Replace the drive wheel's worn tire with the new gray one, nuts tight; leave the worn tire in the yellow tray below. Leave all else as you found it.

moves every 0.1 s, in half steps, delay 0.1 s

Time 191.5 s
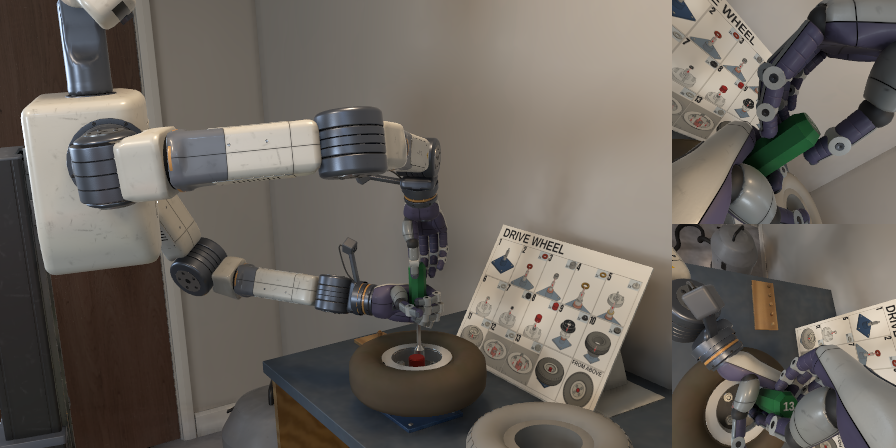C513 R528609617501594466499534594026t516527624i521567625m504568625r488562622l472564609e500539538 L535623604546504412412495453011t515493624i520469583m505467582r491470579l482467571e418616672

R495500497498378500500t502529490i499483495
R495500497498378500500t502528490e498514539
R497500495498378500500t502527490
R498500493498380500500t501525491i499484495
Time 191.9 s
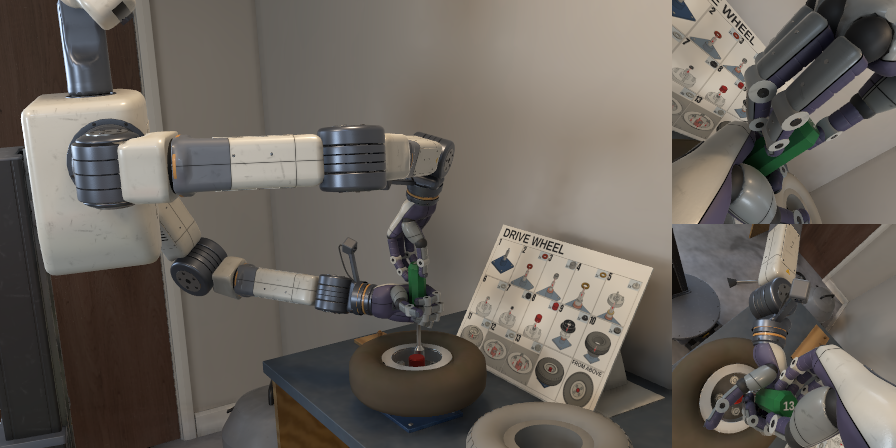C513 R527609617525594478429534562025t516528624i522567625m504568625r488562622l472564609e500543545 L535623604546503412412495453011t515493624i520469583m505467582r491470579l482467571e418616672

R500500494500380498500t501522493i499485496m500490497e499502537
R502500492500380498500t501521493i499486496
R504500493499378498500t501520494i499487496m501491497e498490531
R503500495499378498500t501518494m501491497e497488520
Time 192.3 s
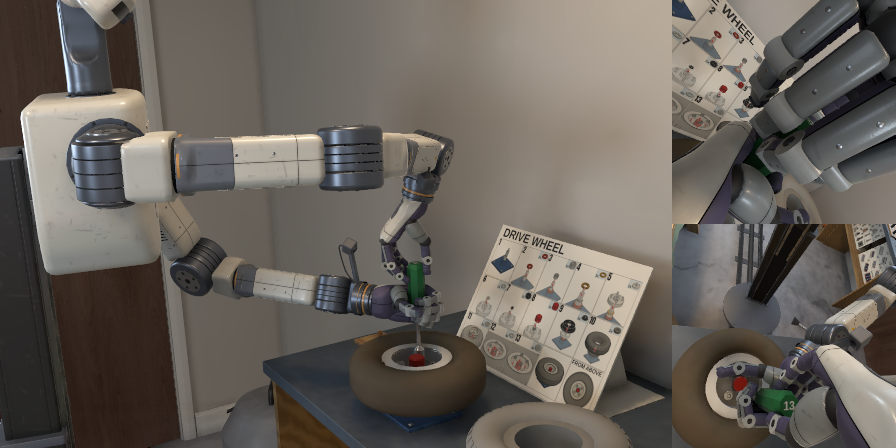C513 R528609617534594505406534490025t516528624i521567625m503568625r488562622l472564609e499543551 L535623604546503412412495453011t515493624i520469583m505467582r491470579l482467571e418616672

R505500495499378498500t500517495i499488497
R505500497500384498500m501492497
R502500499500422500500t501519494m501491497e501490502
R502500500500466500500
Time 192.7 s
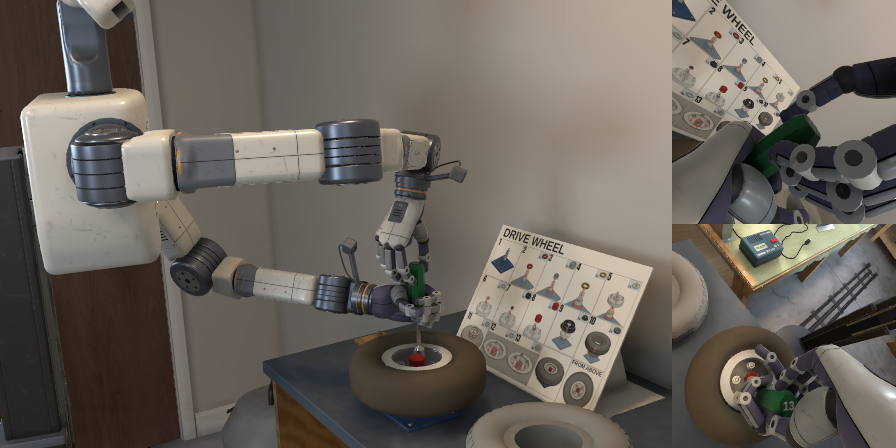C513 R528609617521594527443534426025t516527624i521567625m504568625r488562622l472564609e499541552 L535623604546503412412495453011t515493624i520469583m505467582r491470579l482467571e418616672

Rt501520494i499487496
Rt501522493i499486496
R500500500
Rt501513497i499492498m500495499
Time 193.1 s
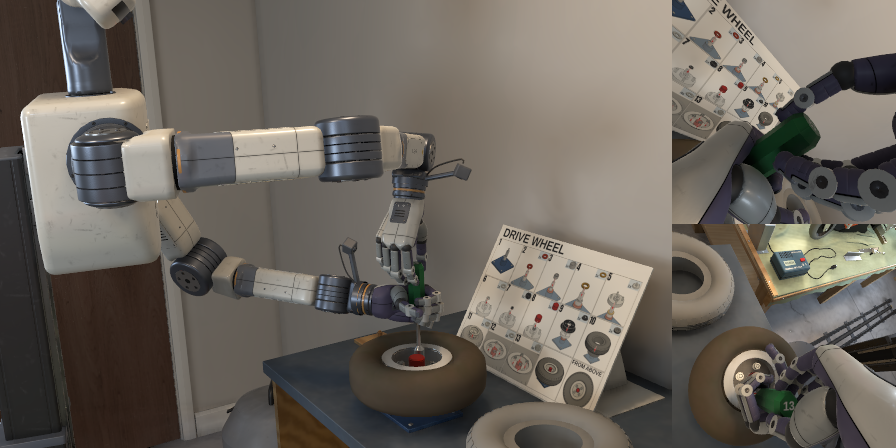C513 R528609617518594528448534421025t516527624i521567625m504568625r488562622l472564609e499541553 L535623604546503412412495453011t515493624i520469583m505467582r491470579l482467571e418616672

R500500500500504498500t500501500i500499500m500499500
R500500502500514498500t500498500i500502500m500502500r500502500l500502500
R500500502500536500500t500496500i500504500m500504500r500505500l500505500
R497500503502564500500t500494500i500506500m500506500r500511500l500511500
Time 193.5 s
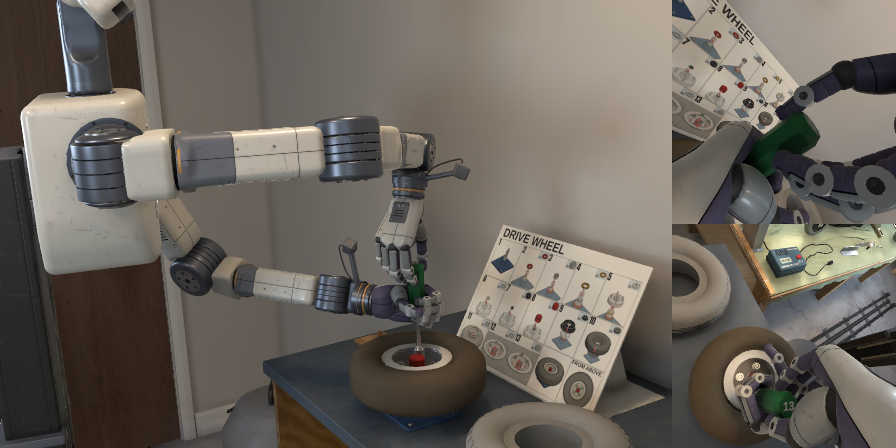C513 R528609617522594526440534428030t515524624i521569625m504570625r488564622l472567609e499541553 L535623604546503412412495453011t515493624i520469583m505467582r491470579l482467571e418616672

R497502503500592500500i500505500m500505500r500511500l500510500e500508494
R497500503500612500500m500502500r500507500
R499500506500618500500e501504482
R499500506500620500500
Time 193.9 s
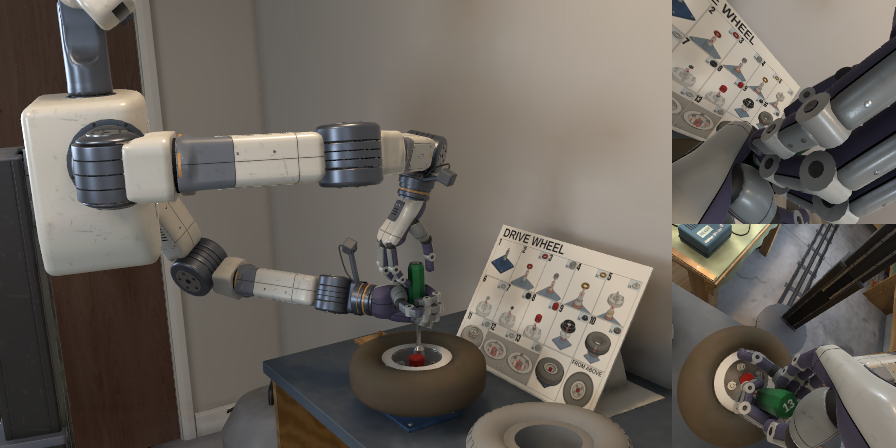C513 R528609617534594506407534485040t515520624i522574625m504574625r488575622l472576609e499543551 L535623604546503411412495453011t515493624i520469583m505467582r491470579l482467571e419616672

R500500506500620500500i499499500
R501500504500622500500e503496464
R503500505500620500500
R503500503500620500500
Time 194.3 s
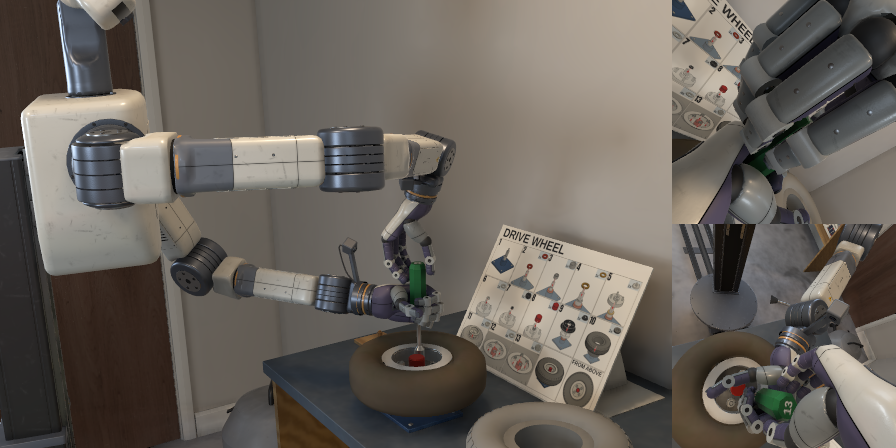C513 R528609617527594478427535559040t515519624i521574625m504574625r488575622l472576609e500543545 L535623604546503412412495453011t515493624i520469583m505467582r491470579l482467571e419616672

R505498503500618498500e502482461
R505498503500620498500
R506500501502620500500e499468471
R504502499502620500500
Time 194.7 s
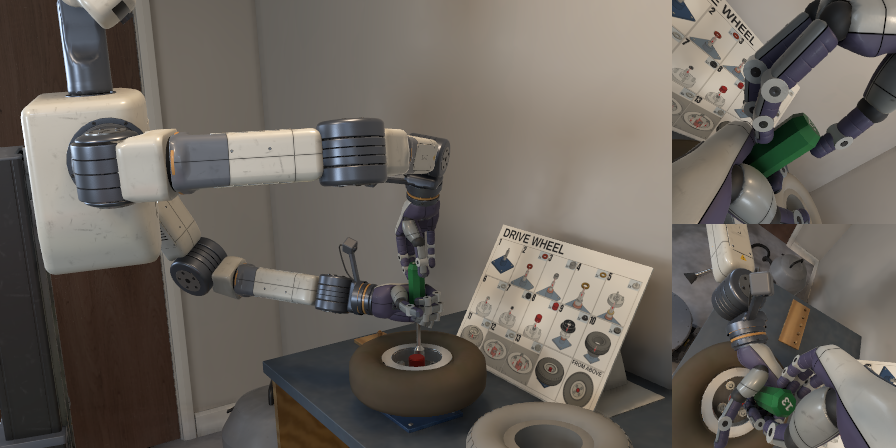C513 R528609617502594465494535594040t515519624i521573625m504574625r488575622l472576609e500539538 L535623604547504412412495453011t515493624i520469583m505467582r491470579l482467571e418616672

R506500500500618500500
R504500499500618500500e497460497
R505500497500618500500
R505498497500620500500e496462515
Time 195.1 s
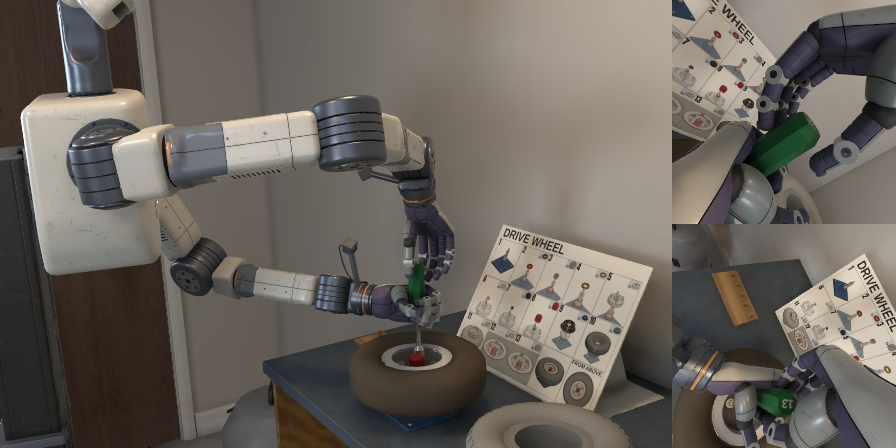C513 R528609617477594475564535569040t515519624i521573625m504574625r488575622l472576609e499531537 L535623604546503412412495453011t515493624i520469583m505467582r491470579l482467571e418616672

R503498497500622500500
R501500496500620498500e496472530
R501500494500620498500
R501500494500622500500e497486536
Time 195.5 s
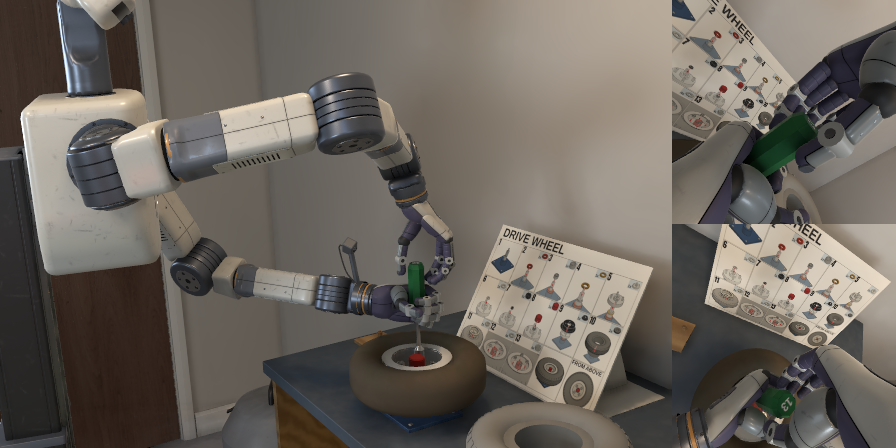C513 R528609617466594500594534499040t515519624i521573625m504574625r488575622l472576609e499526542 L535623604546503412412495453011t515493624i520469583m505467582r491470579l482467571e418616672

R500500494500622500500
R497500495500620500500e498498541
R495500495500620500500
R495500497500620500500e497506536
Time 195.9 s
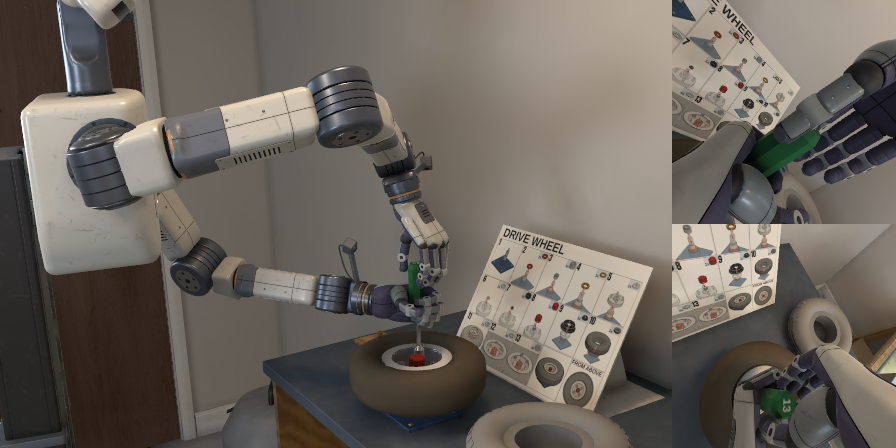C513 R528609617478594526562534429040t515519624i521573625m504574625r488575622l472576609e498525549 L535623604546503412412495453011t515493624i520469583m505467582r491470579l482467571e418616672

R494502499500620500500
R496500499500602500500
R498500500500558500500
R500500500500520500500
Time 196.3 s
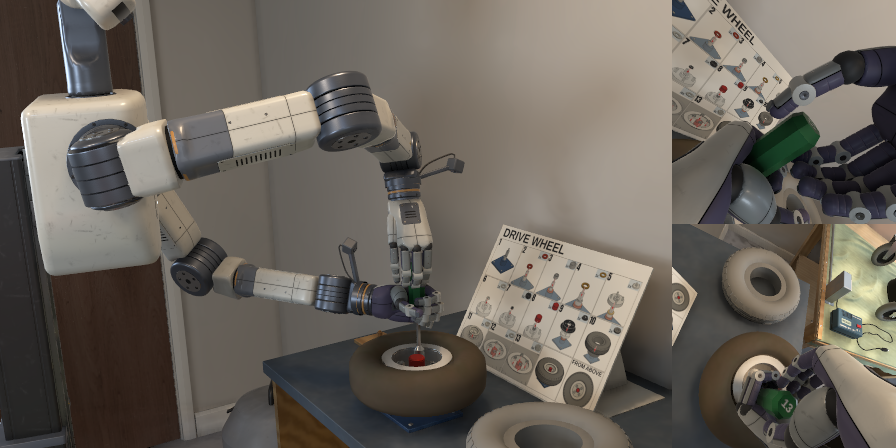C513 R528609617499594534504534406040t515519624i521573625m504574625r488575622l472576609e498527553 L535623604546503412412495453011t515493624i520469583m505467582r491470579l482467571e419616672

hold
hold
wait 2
R500502498
hold
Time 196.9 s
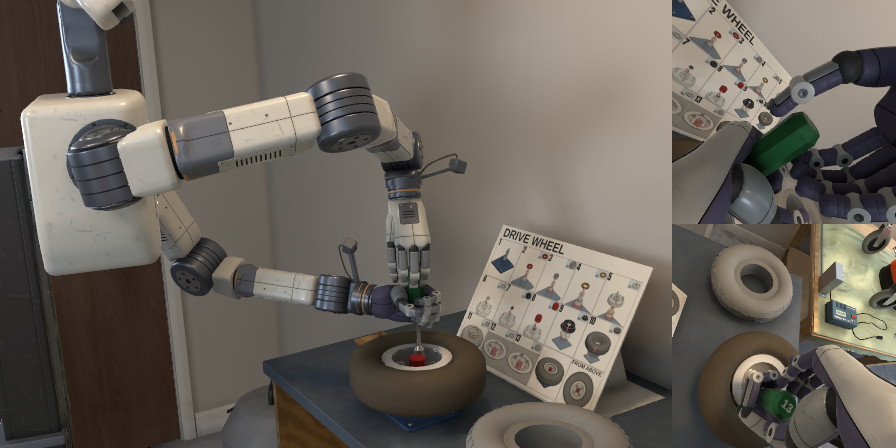C513 R528609617499594534503534406040t515519624i521573625m504574625r488575622l472576609e498528554 L535623604546503412412495453011t515493624i520469583m505467582r491470579l482467571e419616672

hold
hold
hold
R500500500500496500500t500505500i500495500m500495500r500494500l500495500
R500500500500490500500
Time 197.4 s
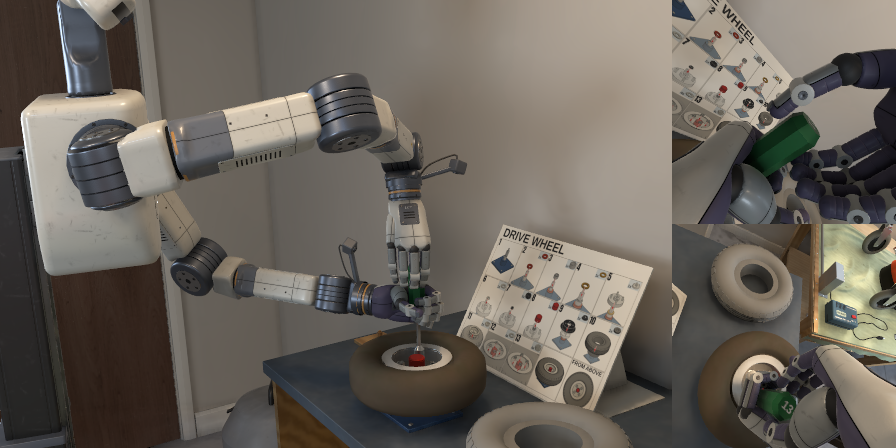C513 R528609617499594534503534406039t515519624i521573625m504574625r488574622l472576609e498528553 L535623604546503412412495453011t515493624i520469583m505467582r491470579l482467571e419616672

R502500500500472500500t499505500i500495500m500495500r500494500l500495500e500492500
R504500501500450500500t499500500i500499500m500495500r500495500l500495500
R504500501500420500500t500509498i500495499m500498499r500495500l500495500
R503500503500398500500t502526492i500485496m500495498e501490471
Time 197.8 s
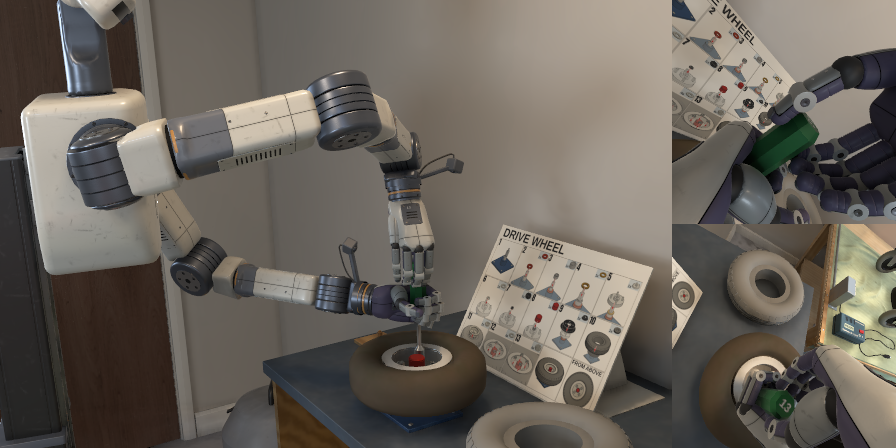C513 R528609617490594533527534410031t515523625i521570626m504567625r488566622l472569609e498526551 L535623604547503412412495453011t515493624i520469583m505467582r491470579l482467571e418616672

R505500503500384500500t505541482i500477492m500491496
R505500505500380500500t505541480i499475490m501488495e502494468
R502500507500380500500t504540481i499473490m501485494r500498500l500497500
R500500508500380500500t504538482m501484494e503504466
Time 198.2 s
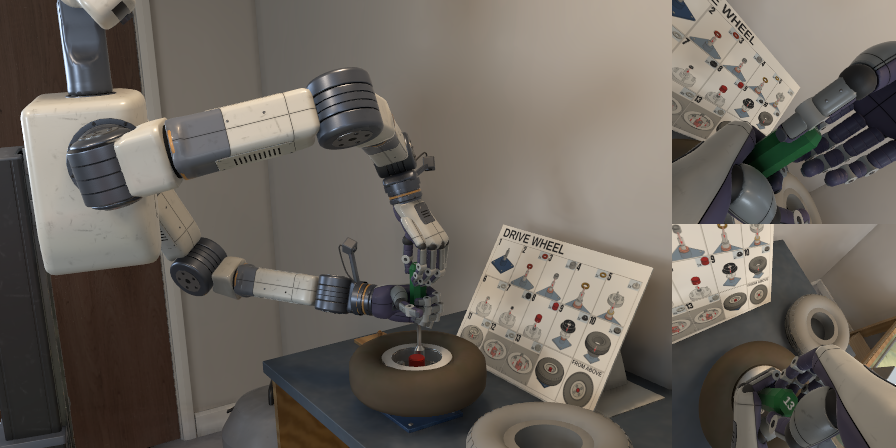C513 R528609617470594515583534456025t516529623i521569625m504569625r488564622l472567609e498525545 L535623604546504412412495453011t515493624i520469583m505467582r491470579l482467571e418616672

R498500508501380502500t504534485i498475492m501485495e503512464
R497500505501380502500t503530488i497480494m500486496e503514466
R495502505501380502500t503526491i497482495m500488496
R493502504500380502500t502522492i499484495m501490496
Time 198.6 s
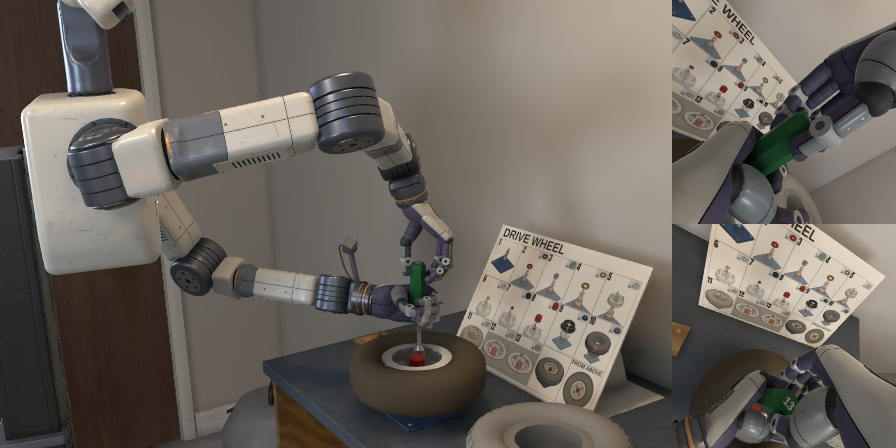C513 R528609617469594488588534532025t515528624i522569626m503568626r488562622l472564609e499528539 L535623604546504412412495453011t515493624i520469583m505467582r491470579l482467571e418616672

R493502502500382502500t502519494i499485496m501492497e504534485
R493502502500384502500t501515496i499487497
R494500500500384502500t501515496
R494500500500382502500e503540511
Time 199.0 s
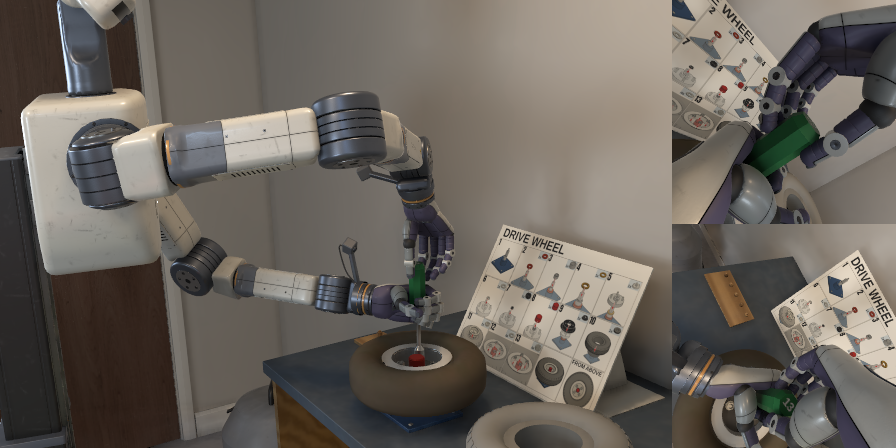C513 R528609617488594469536534587026t516527624i521568626m504568625r488562622l472564609e500535536 L535623604546503412412495453011t515493624i520469583m505467582r491470579l482467571e418616672

R494500499500382502500t502518495
R494500499498378500500t502522493i499486496e503528528
R495500497498378500500t502524492i499485495m501492497
R495500497498378500500t502525492i499484495m501491497e500516541
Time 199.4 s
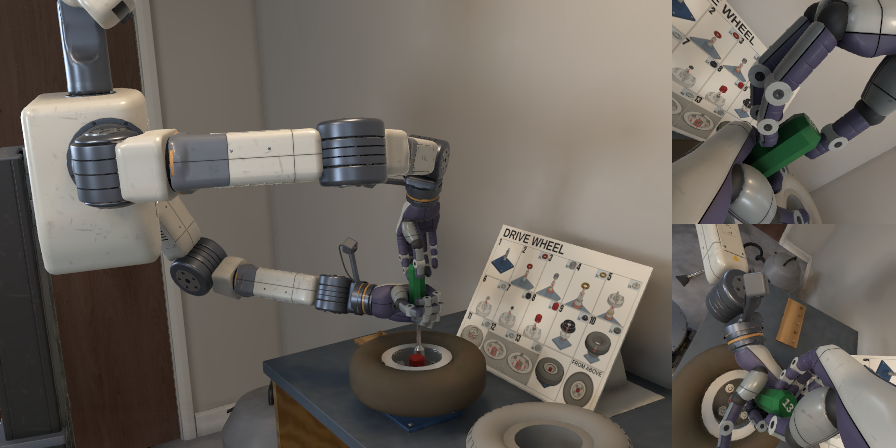C513 R528609617515594469461534586026t516527624i521568626m504568625r488562622l472564609e500542541 L535623604546504412412495453011t515493624i520469583m505467582r491470579l482467571e418616672

R498500493498380500500
R500500494498380500500t502526491i499483495e496502538
R500500494498380500500i499484495
R501500494499380498500t502525491e497498534
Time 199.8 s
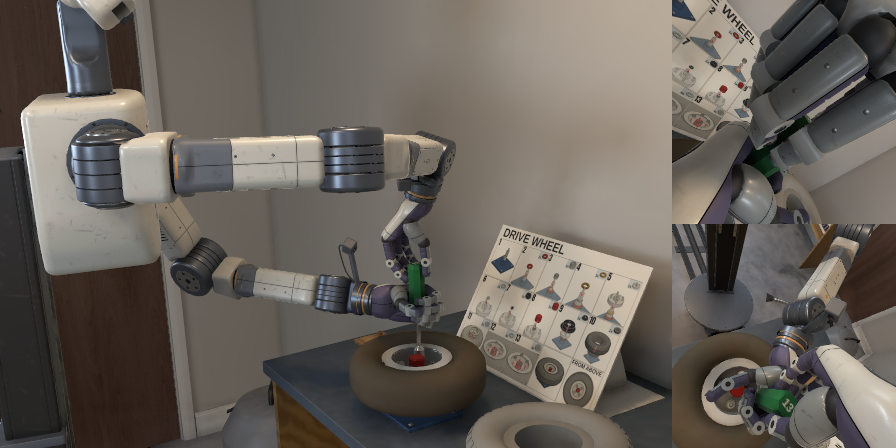C513 R527609617532594490410534528026t516527624i521568625m504567625r488562622l472564609e500543548 L535623604546503411412495453011t515493624i520469583m505467582r491470579l482467571e419617673

R503500495500380498500t501524492
R503500495500380498500t501523492i499485495e499488520
R504500493499380498500t501522493i499485496
R505500495499386498500m501492497e499482506
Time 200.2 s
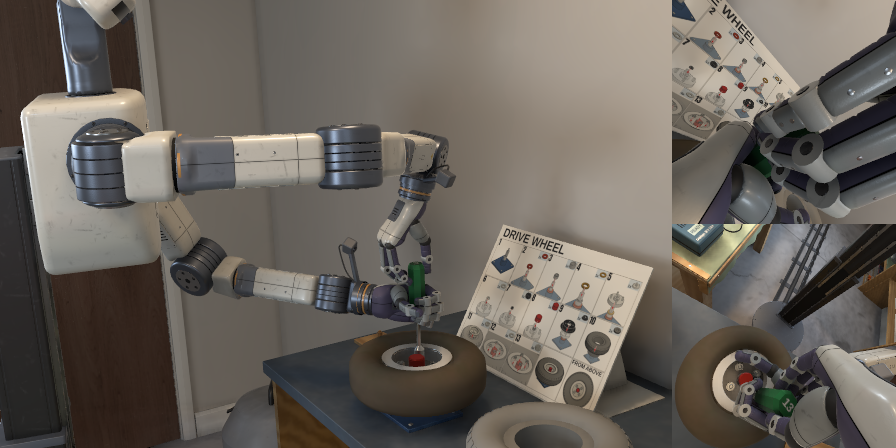C513 R527609617529594518419534452026t516527624i521568625m504568625r488562622l472564609e499542552 L535623604546504412412495453011t515493624i520469583m505467582r491470579l482467571e418616672

R504500499500422500500
R502500500500466500500
Rt501520494i499486496
hold
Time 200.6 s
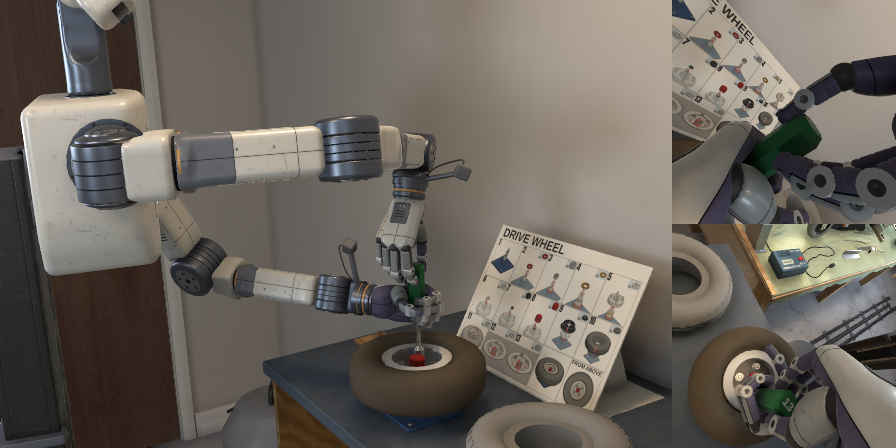C513 R528609617518594528448534421026t516527624i522568626m504568625r488562622l472564609e499541552 L535623604546503412412495453011t515493624i520469583m505467582r491470579l482467571e419616672

hold
R501500502500502498500t501511497i499492498m500495499
R501500502500508498500t500501500i500499500m500499500
R500500502500528498500t500498500i500502500m500502500r500502500l500502500
R498500501502552500500t500497500i500504500m500504500r500505500l500505500
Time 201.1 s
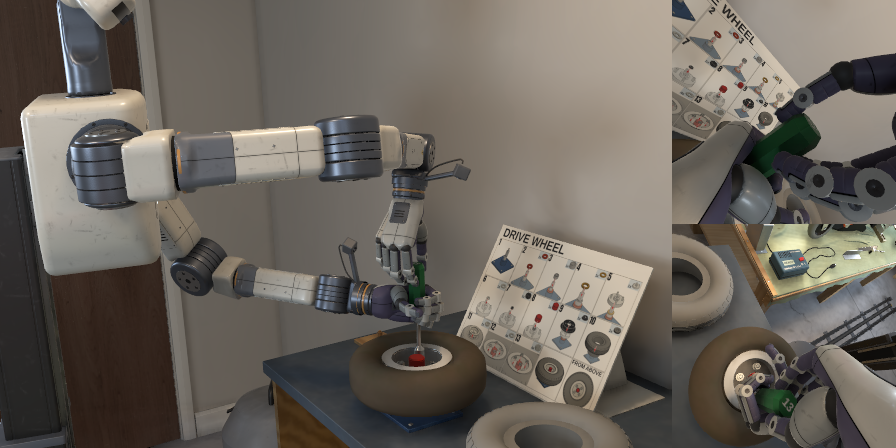C513 R528609617520594527445534423028t516525624i522569626m504568625r488562622l472564609e499541553 L535623604546503412412495453011t515493624i520469583m505467582r491470579l482467571e418616672

R498502501502582500500t500494500i500506500m500507500r500511500l500511500e501508496
R497502503500606500500r500511500l500510500
R497500505500618500500t499497500i499502500m500502500
R499500506500620500500i499499500e502504478
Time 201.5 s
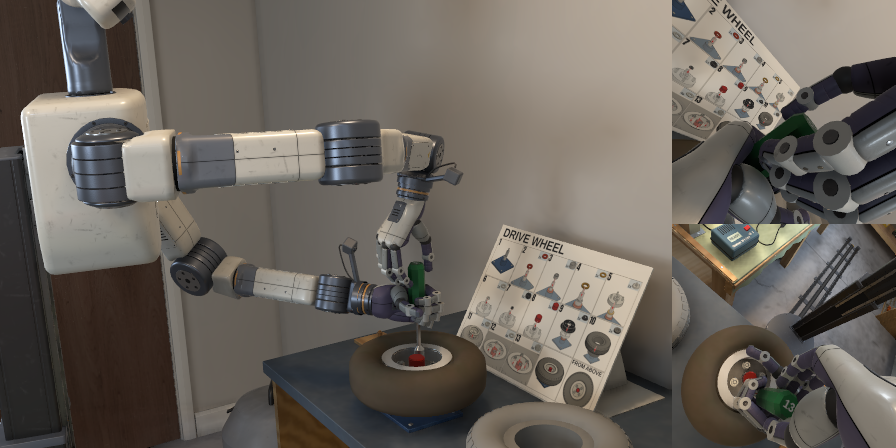C513 R528609617532594511412534468040t516520624i522575626m504575625r488573622l472575609e499543551 L535623604547504412412495453011t515493624i520469583m505467582r491470579l482467571e418616672

R500500506500620500500
R500500506500620500500
R500500506502622500500r500499500e503496457
R503500503500622500500
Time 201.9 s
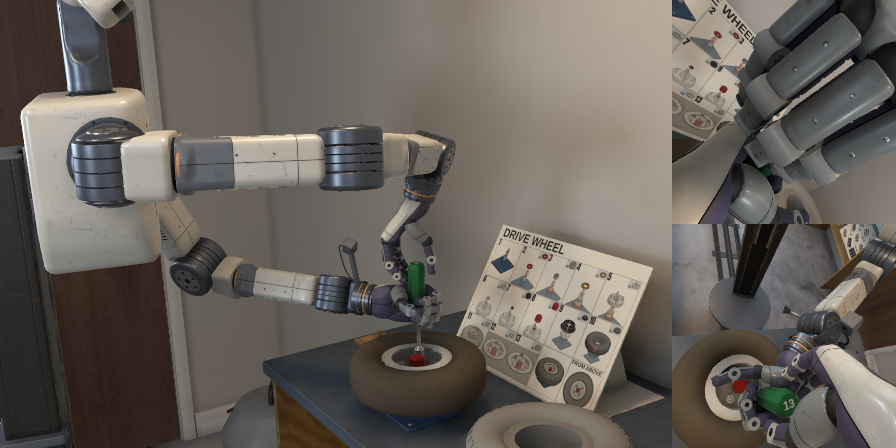C513 R528609617530594484417534544039t515520624i521574626m504574625r488575622l472576609e500543546 L535623604546503412412495453011t515493624i520469583m505467582r491470579l482467571e418616672

R505500503500622500500
R505498503500622500500e501478465
R506500501500622498500
R504500501500622498500e498462475
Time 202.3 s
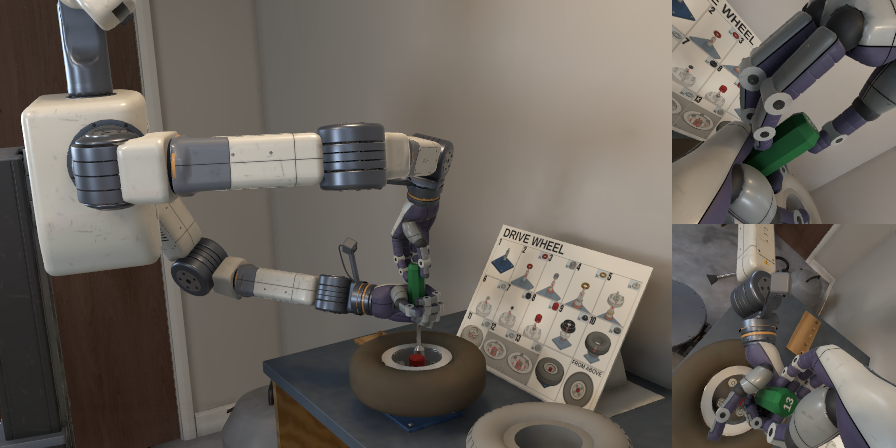C513 R528609617508594466478535591039t515520624i521574626m504574625r488574622l472576609e500539539 L535623604546503411412495453011t515493624i520469583m505467582r491470579l482467571e418616672

R504500499502618500500
R506498500502616500500e497458495
R507500498500616500500
R504500499500616500500
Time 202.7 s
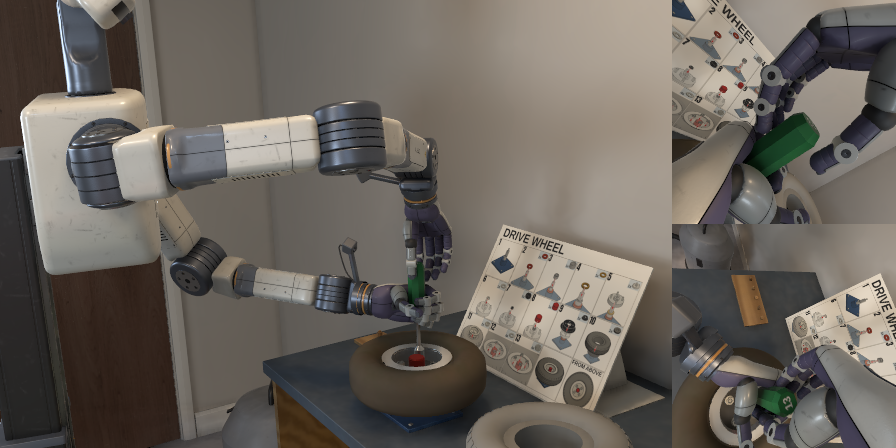C513 R528609617481594471552534578039t515520624i521574626m504574625r488574622l472576609e499531537 L535623604546504412412495453011t515493624i520469583m505467582r491470579l482467571e418616672

R503500497500618500500e496468517
R501500494500620500500
R501500494500622500500e496476532
R501500494500618500500
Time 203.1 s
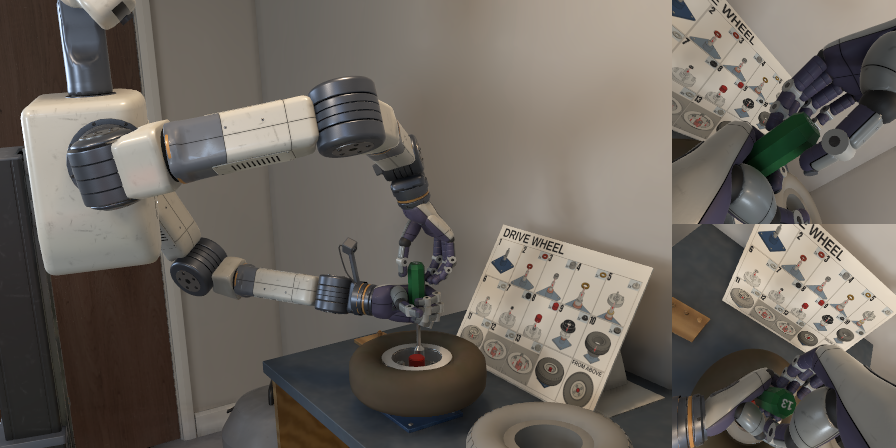C513 R528609617466594494593535515039t515520624i521574626m504574625r488574622l472576609e499526541 L535623604546503411412495453011t515493624i520469583m505467582r491470579l482467571e419616672

R500498498500584498500
R500500498500540500500
R500500500
hold
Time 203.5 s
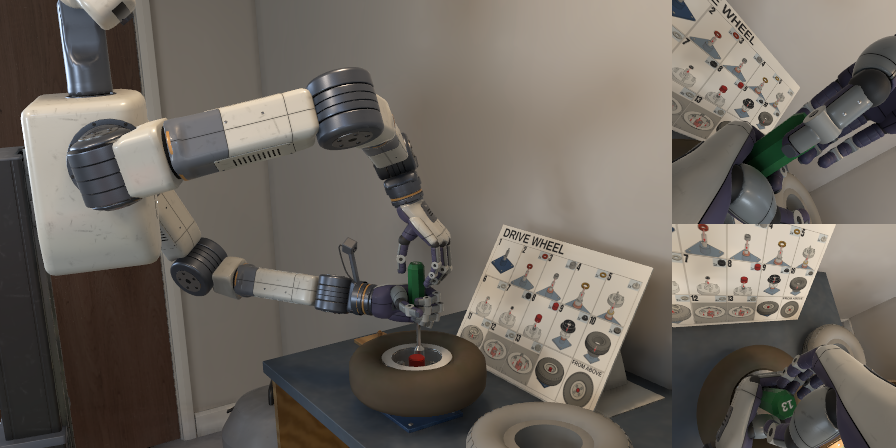C513 R528609617468594511589534470039t515520624i521574626m504574625r488574622l472576609e498525544 L535623604546503412412495453011t515493624i520469583m505467582r491470579l482467571e419616672

hold
R500500500500498500500t500501500i500497500m500499500r500498500l501499500
R500500500500496500500t500505500i500494500m500495500r500494500l501495500
R500500500500490500500i500494500m500495500
